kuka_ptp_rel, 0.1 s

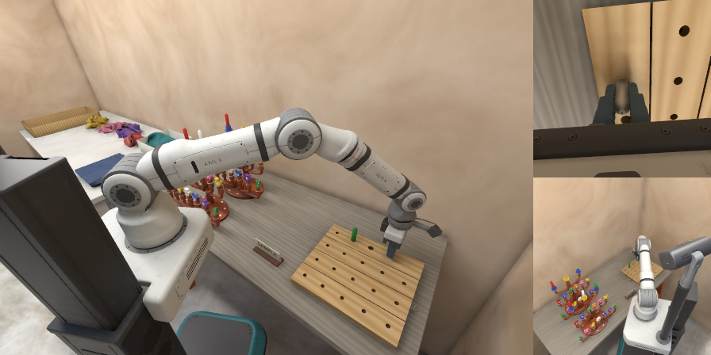R joints 75 72 58 0 49 44, 237 -677 26, 0 -1 -100, -88 48 0, 15. Torso joints 594. Base. Camera -350 -426 667, 82 20 -53, 19 -98 -8

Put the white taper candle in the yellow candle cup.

PTP_REL {A1 0.00, A2 -1.29, A3 0.85, A4 0.00, A5 0.42, A6 0.00}
GRIP(0.0)
